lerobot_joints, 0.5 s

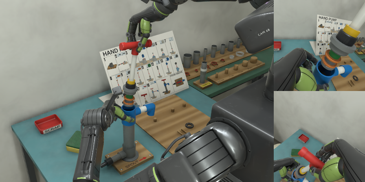R joints 132 18 -101 90 100 -68 74, 488 40 455, -3 24 -97, 100 8 -1, 12, tips 23 31 124, 25 62 126, 5 55 123, -10 43 56, -22 42 50. L joints 34 44 -34 111 69 -51 51, 491 83 206, -9 -78 -62, -99 12 -1, 28, tips 15 -16 124, 16 -74 125, 7 -44 63, -10 -41 56, -22 -42 51. Torso joints 451. Base. Camera -280 652 902, 66 -53 -53, -63 -78 0
{"right_j1.pos": 131.8, "right_j2.pos": 18.0, "right_j3.pos": -100.6, "right_j4.pos": 90.1, "right_j5.pos": 100.0, "right_j6.pos": -68.0, "right_j7.pos": 74.5, "right_grip.pos": 13, "right_thumb_x.pos": 23.2, "right_thumb_y.pos": 30.7, "right_thumb_z.pos": 124.4, "right_index_x.pos": 24.7, "right_index_y.pos": 61.5, "right_index_z.pos": 126.1, "right_middle_x.pos": 4.9, "right_middle_y.pos": 54.9, "right_middle_z.pos": 123.0, "right_ring_x.pos": -9.9, "right_ring_y.pos": 43.0, "right_ring_z.pos": 56.0, "right_little_x.pos": -21.8, "right_little_y.pos": 41.7, "right_little_z.pos": 50.5, "left_j1.pos": 34.3, "left_j2.pos": 43.9, "left_j3.pos": -34.4, "left_j4.pos": 111.5, "left_j5.pos": 69.3, "left_j6.pos": -50.8, "left_j7.pos": 51.3, "left_grip.pos": 30, "left_thumb_x.pos": 15.1, "left_thumb_y.pos": -15.6, "left_thumb_z.pos": 124.3, "left_index_x.pos": 15.6, "left_index_y.pos": -73.8, "left_index_z.pos": 125.4, "left_middle_x.pos": 6.6, "left_middle_y.pos": -44.2, "left_middle_z.pos": 63.3, "left_ring_x.pos": -10.1, "left_ring_y.pos": -41.4, "left_ring_z.pos": 56.4, "left_little_x.pos": -21.7, "left_little_y.pos": -41.6, "left_little_z.pos": 51.3, "t1.pos": 451.2, "forward.pos": 0.0, "left.pos": 0.0, "turn_left.pos": 0.0}

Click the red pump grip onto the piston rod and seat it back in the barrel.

{"right_j1.pos": 131.7, "right_j2.pos": 18.1, "right_j3.pos": -102.2, "right_j4.pos": 92.2, "right_j5.pos": 99.5, "right_j6.pos": -65.8, "right_j7.pos": 76.4, "right_grip.pos": 0, "right_thumb_x.pos": 22.4, "right_thumb_y.pos": 51.8, "right_thumb_z.pos": 117.4, "right_index_x.pos": 21.6, "right_index_y.pos": 46.4, "right_index_z.pos": 120.4, "right_middle_x.pos": 5.1, "right_middle_y.pos": 47.7, "right_middle_z.pos": 119.0, "right_ring_x.pos": -10.0, "right_ring_y.pos": 43.2, "right_ring_z.pos": 56.0, "right_little_x.pos": -21.5, "right_little_y.pos": 41.7, "right_little_z.pos": 50.3, "left_j1.pos": 34.2, "left_j2.pos": 43.8, "left_j3.pos": -34.4, "left_j4.pos": 111.5, "left_j5.pos": 69.2, "left_j6.pos": -50.7, "left_j7.pos": 51.2, "left_grip.pos": 14, "left_thumb_x.pos": 17.1, "left_thumb_y.pos": -38.1, "left_thumb_z.pos": 119.4, "left_index_x.pos": 18.0, "left_index_y.pos": -51.2, "left_index_z.pos": 119.5, "left_middle_x.pos": 6.6, "left_middle_y.pos": -44.4, "left_middle_z.pos": 63.0, "left_ring_x.pos": -10.1, "left_ring_y.pos": -43.4, "left_ring_z.pos": 55.4, "left_little_x.pos": -21.4, "left_little_y.pos": -41.7, "left_little_z.pos": 50.8, "t1.pos": 452.0, "forward.pos": -0.1, "left.pos": -0.1, "turn_left.pos": 0.0}
